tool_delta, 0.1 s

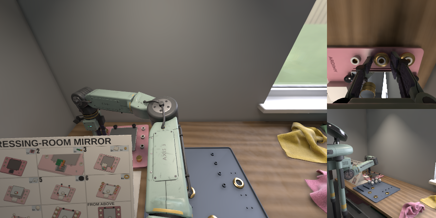R -330 514 480, 0 100 0, -8 0 100, 47. Base. Camera 548, 0 56 83, 100 0 0

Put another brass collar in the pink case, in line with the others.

R498500486500500498500 B500500500
